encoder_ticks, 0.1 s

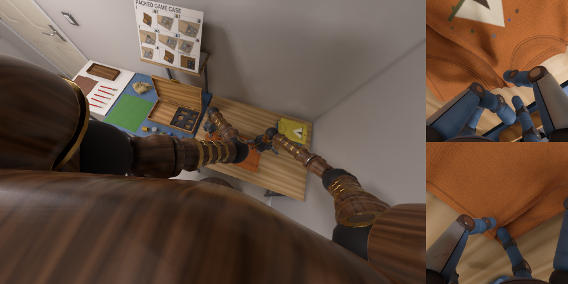R joints 50 43 -115 72 45 -60 47, 559 -218 28, 0 0 -100, 100 -2 0, 9, tips 0 -16 179, 146 0 157, 0 13 179, -145 0 159. L joints -58 49 118 74 -51 -59 -40, 571 175 55, 0 0 -100, -100 2 0, 40, tips 0 30 179, -24 0 126, 0 -30 179, -60 0 186. Torso joints 689. Base. Head 18 69. Camera 91 15 1127, 34 12 -93, 31 -95 0
2621,2533,739,2867,2560,1368,2580,9,0,-16,179,146,0,157,0,13,179,-145,0,159,1392,2602,3393,2893,1470,1381,1593,40,0,30,179,-24,0,126,0,-30,179,-60,0,186,689,0,0,2048,2256,2829

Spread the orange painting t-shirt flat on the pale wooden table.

2620,2533,739,2867,2560,1368,2580,28,0,-24,179,146,0,157,0,24,179,-146,0,158,1392,2602,3393,2893,1470,1381,1593,40,0,30,179,-27,0,118,0,-30,179,-73,0,186,689,0,0,2048,2256,2829
